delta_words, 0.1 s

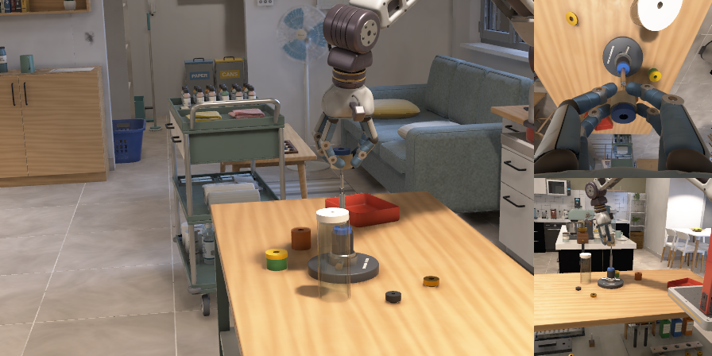R 134 339 1584, -4 97 23, -98 0 -19, 11, tips 18 -15 144, 18 12 143, -18 25 147, -18 -25 146. Camera 572, -1 23 97, 100 3 0

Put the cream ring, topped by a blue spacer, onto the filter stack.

R right 1 down 19 away 1 close 1t500500500i500499499m500486496r500513496
